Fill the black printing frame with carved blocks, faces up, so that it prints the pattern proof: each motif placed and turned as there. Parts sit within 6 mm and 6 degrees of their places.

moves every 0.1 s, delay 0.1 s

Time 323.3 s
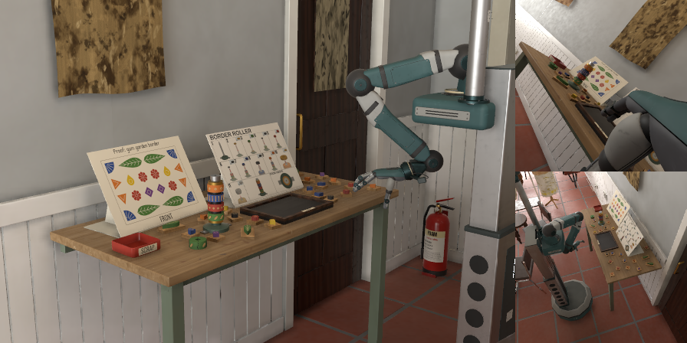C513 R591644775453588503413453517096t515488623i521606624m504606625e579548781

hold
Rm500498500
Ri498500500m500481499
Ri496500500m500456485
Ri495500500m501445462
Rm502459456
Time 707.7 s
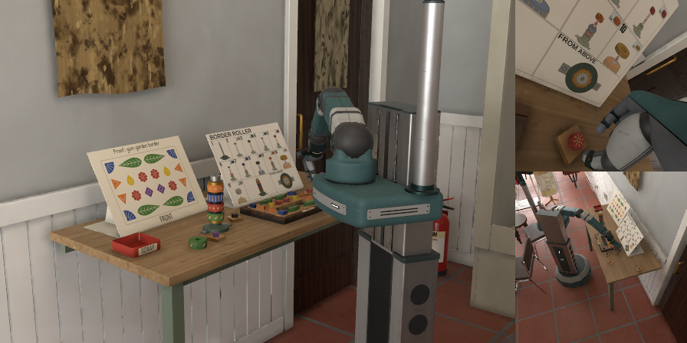C513 R549653872516599504476500597017t516524624i516568625m506544572e555560764

R495513499500499500500m500500502
R498512499
R499511499
R500508500
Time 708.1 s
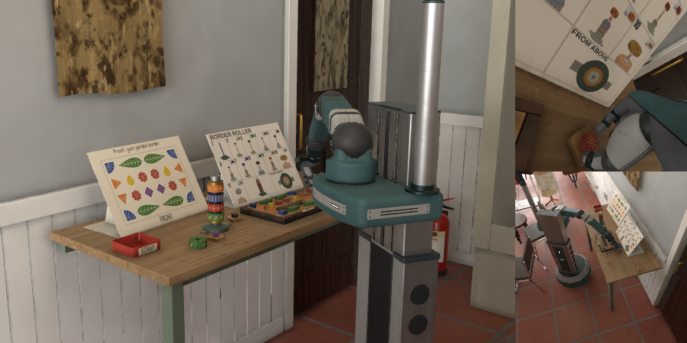C513 R548660871516599504474500597020t515522624i515571625m506543574e554565765

R500506500
hold
hold
hold
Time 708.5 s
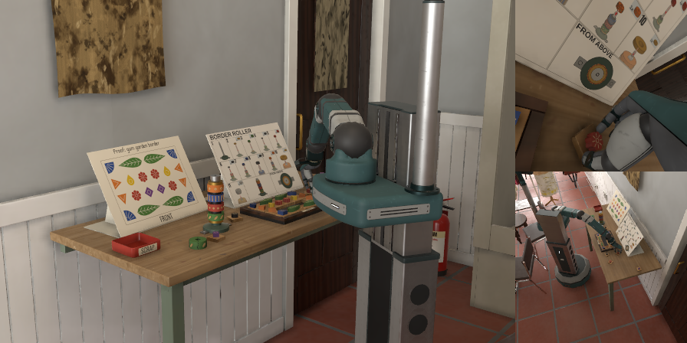C513 R547661871516599504474500597020t515522624i515571625m506543574e554566765

hold
R500500500t500505500i500496500
hold
Ri500496500
Rt500504500i499496500
Rt500504500i500496500
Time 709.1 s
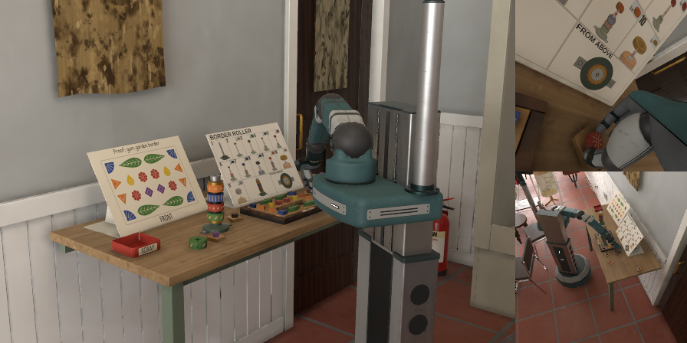C513 R547661871516599504474500597014t515527624i515568625m506543574e554566765

Ri500496500
Rt500501500i500499500
Rt500503499i500496499m500500498
R500499500m500500497
R500492500t501504499i501495499m500500497
R500482498m500500497
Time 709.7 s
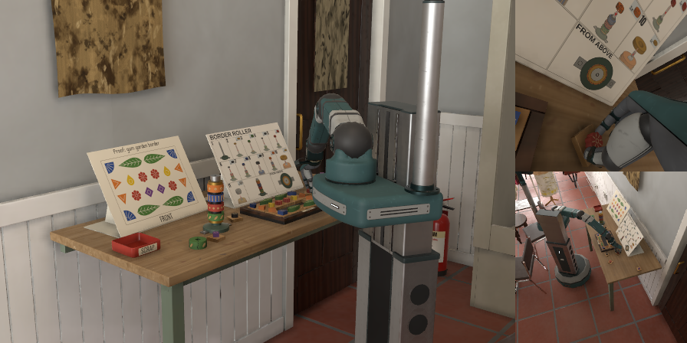C513 R547661871516599504474500597010t515529624i515565625m507544572e554565765

R501475488m500500497
R502472477t500505499
R503480461
R503490450
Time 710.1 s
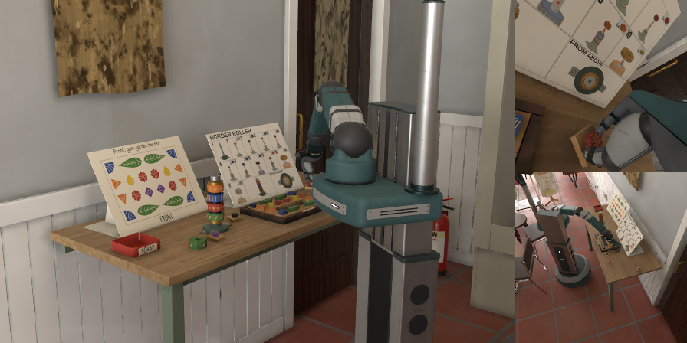C513 R548650864516599505474499597010t515529624i516565625m507544569e554547760

R503497449
R503500453
R503501464
R502500476
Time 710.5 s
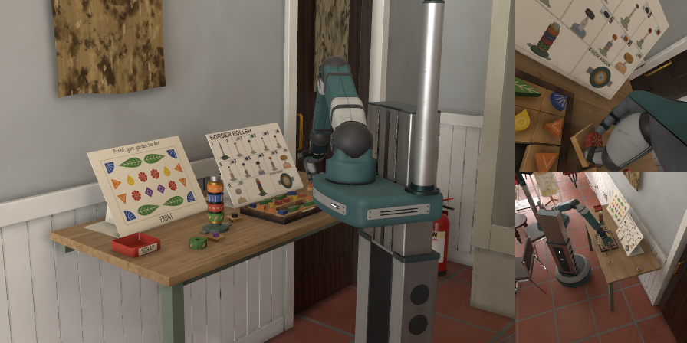C513 R549649843516599505475499597010t515529624i516565625m507544569e554532752

R501500488
hold
hold
hold
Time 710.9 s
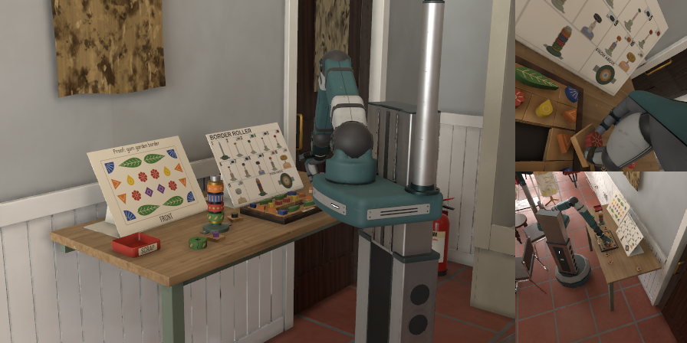C513 R549649839516599505475500597010t515529624i516565625m507544569e554531751

B500500503
B500500513
B500500528
R499500500 B500500543
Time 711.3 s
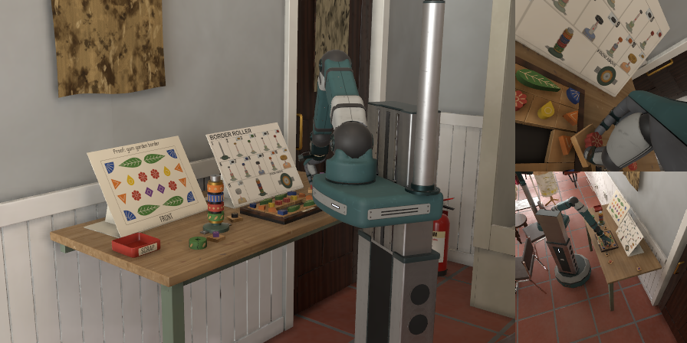C513 R545649838516599505472500596010t515529624i516565625m507544569e552531750

R498500499 B500500554
B500500563
B500500569
R500500500 B500500572
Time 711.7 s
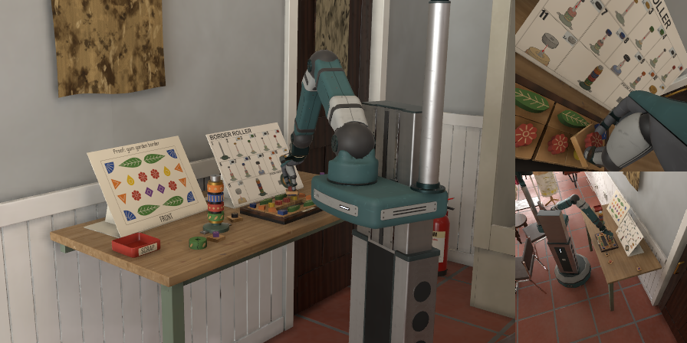C513 R519649831515599507456500590010t515529624i516565625m507544569e540531745

B500500571
B500500567
B500500560
B500500550
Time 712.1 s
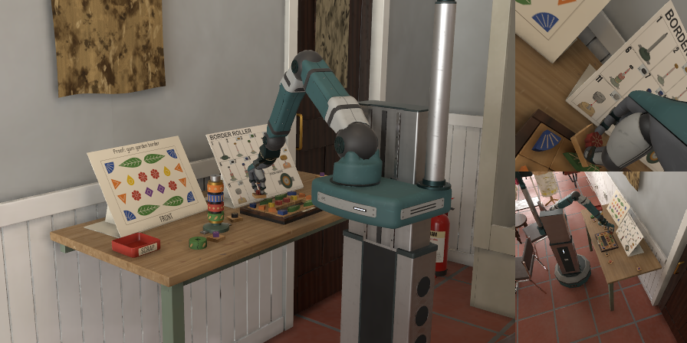C513 R489649817513599510438500578010t515529624i516565625m507544569e528531738

R500500500 B500500537
B500500523
R501500501
B495500500
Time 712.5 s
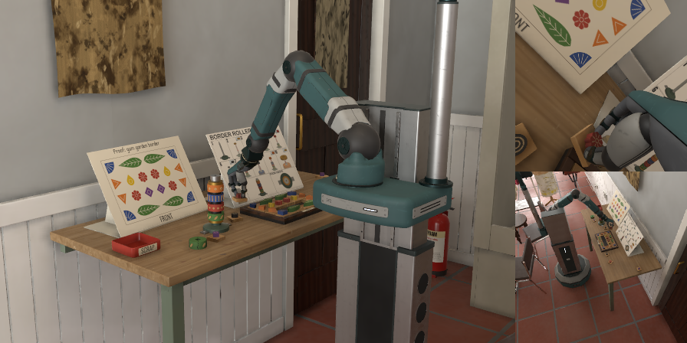C513 R477649808512599511430500572010t515529624i516565625m507544569e524531734

B487500498
B478500499
B469500500
B461500500
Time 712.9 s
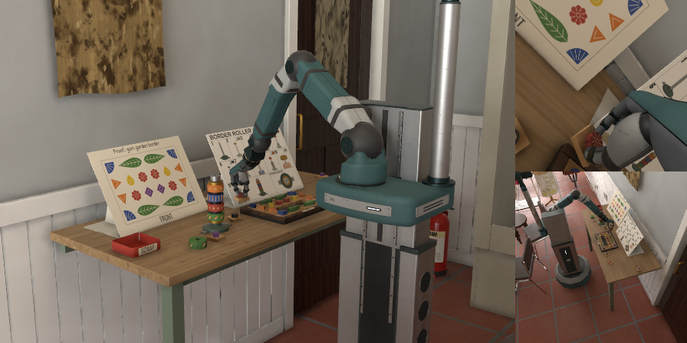C513 R482649813512599511431500572010t515529624i516565625m507544569e531531741

B454500500
B448500500
B443500500
B438500500
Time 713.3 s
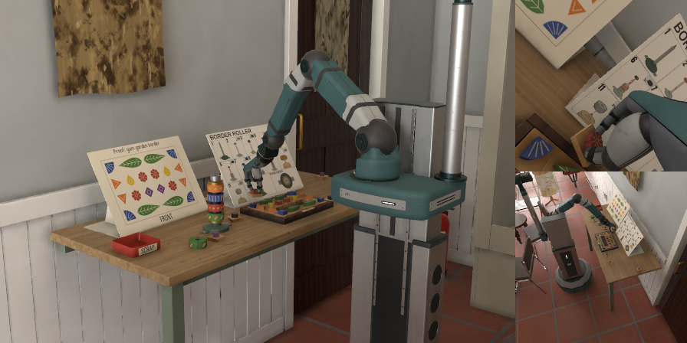C513 R494649826512599511431500572010t515529624i516565625m507544569e541531752

B434500500
B432500500
Rt501504499i500496499 B431500500
B431500500
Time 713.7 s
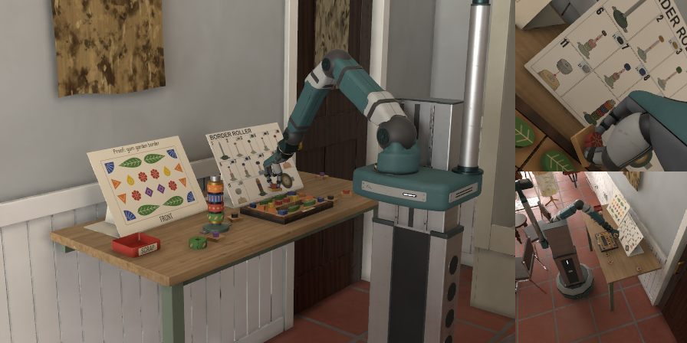C513 R516649850512599511431500572010t515529624i516565625m507544569e566531779

B432500500
B434500500
B438500501
B442500501
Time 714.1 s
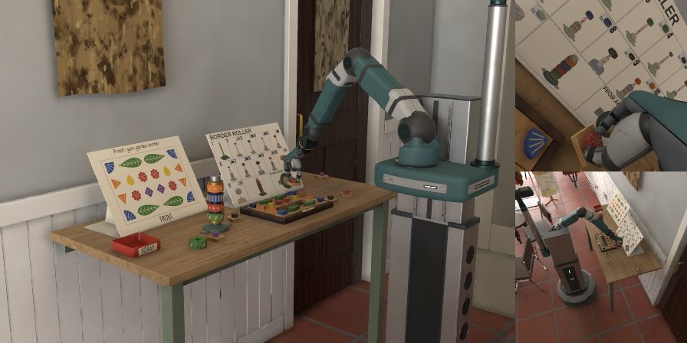C513 R536649872512599511431500572010t516529624i515565625m507544569e586531800

B447500500
B454500500
B462500500
B469500500
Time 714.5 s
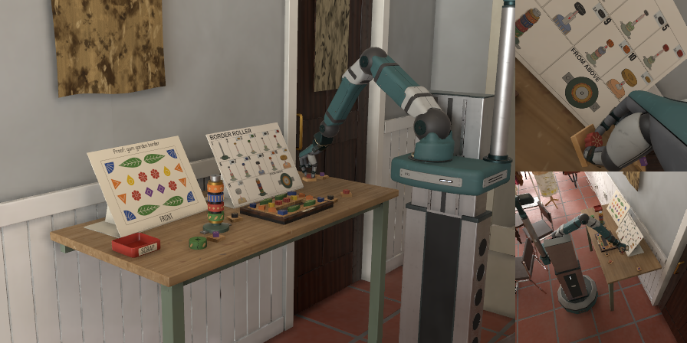C513 R550649887512599511431500572010t516529624i515565625m507544569e597531812

B477500500
B485500500
hold
hold
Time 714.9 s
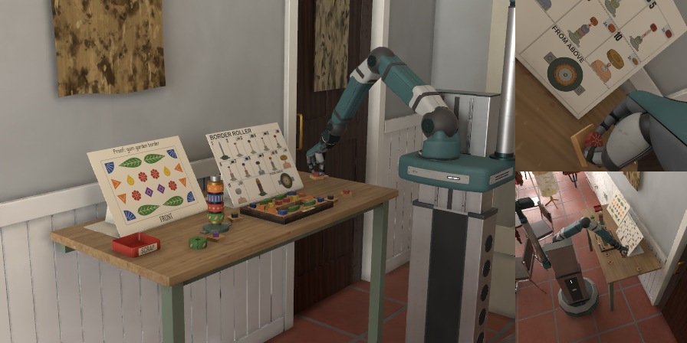C513 R557649895512599511431500572010t516529624i515565625m507544569e604531821

hold
hold
hold
R495500491500498500500
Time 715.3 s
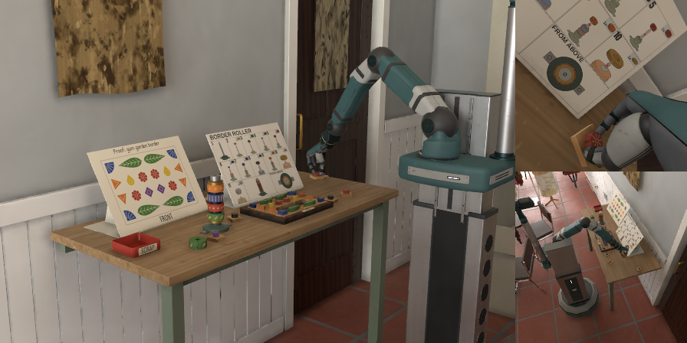C513 R557649894512599511431500572010t516529624i515565625m507544569e604531820

R490500481500497500500
R485500469500495500500
R480499459500492500500
R478499450500491500500
